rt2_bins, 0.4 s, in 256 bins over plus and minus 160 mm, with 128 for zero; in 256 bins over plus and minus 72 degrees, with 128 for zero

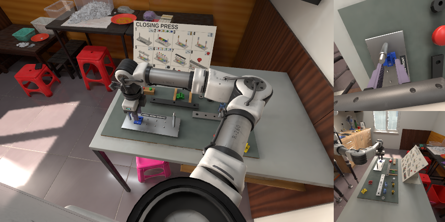R 599 261 869, 0 1 -100, 99 10 0, 28. Base. Camera 243 22 1406, 60 18 -78, 29 -96 0

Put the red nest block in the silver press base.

0 129 110 191 127 129 119 190 128 128 128
